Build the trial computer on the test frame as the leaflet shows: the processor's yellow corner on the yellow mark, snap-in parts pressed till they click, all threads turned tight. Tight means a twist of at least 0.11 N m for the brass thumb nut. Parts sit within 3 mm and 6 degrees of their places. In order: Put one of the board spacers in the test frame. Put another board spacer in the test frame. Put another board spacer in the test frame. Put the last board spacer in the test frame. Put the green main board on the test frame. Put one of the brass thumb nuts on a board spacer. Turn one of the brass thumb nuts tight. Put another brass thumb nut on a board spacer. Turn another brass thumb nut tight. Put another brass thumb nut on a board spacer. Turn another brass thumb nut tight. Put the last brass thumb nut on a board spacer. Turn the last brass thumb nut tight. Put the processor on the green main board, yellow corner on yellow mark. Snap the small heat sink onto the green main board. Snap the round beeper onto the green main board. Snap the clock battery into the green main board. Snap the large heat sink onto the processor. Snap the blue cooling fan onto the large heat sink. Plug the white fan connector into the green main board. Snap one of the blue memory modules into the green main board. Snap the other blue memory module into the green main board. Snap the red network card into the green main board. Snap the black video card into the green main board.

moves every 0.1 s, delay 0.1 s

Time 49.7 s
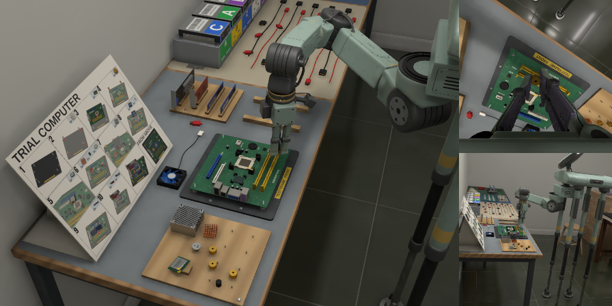C541 R530711508499600499537500407015e573676584

R515515532501466499500e548492517
R509517519501479499500e532491510
R504515508500491500500e514501503
R501509502e504505501
Re501503500
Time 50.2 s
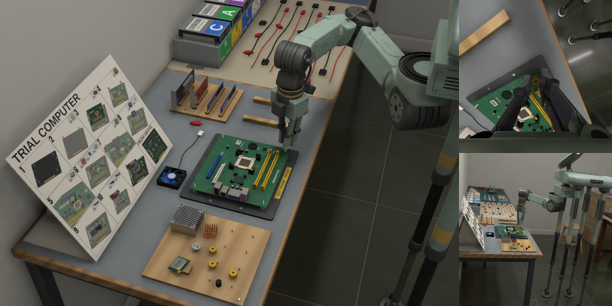C541 R534718518500600500566500424015e587675588

hold
hold
R499503500
R499506500
R499508500
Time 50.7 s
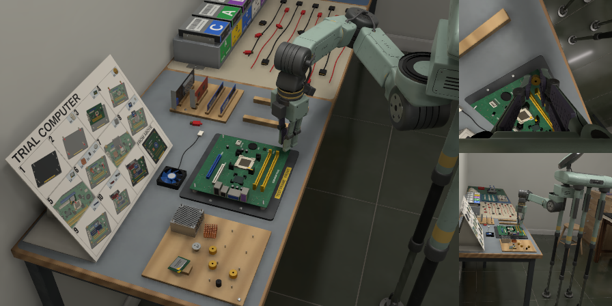C541 R534720518500600500565500424015e587676588

R500507500
R500505500
hold
hold
hold
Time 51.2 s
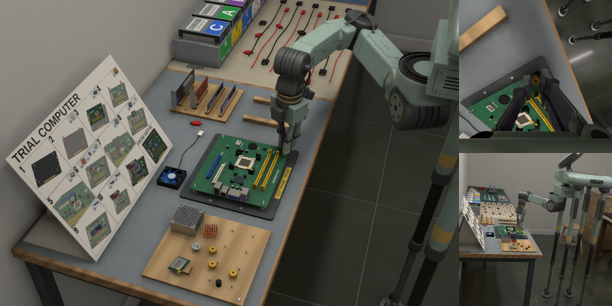C541 R534722518500600500565500424015e588677589

R500499500500523500500
R499499500500546500500
R499499500500555500500
R499499500500555500500
R499500500500557501500
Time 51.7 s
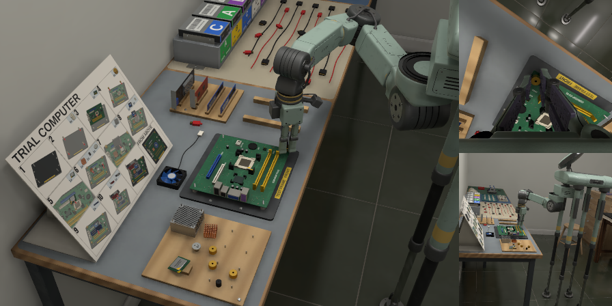C541 R534722518500600500499500400015e589672589

R499500500501557501500
R499500500501556500500
R499500500500556500500
R499500500500556500500
R499500500501556500500
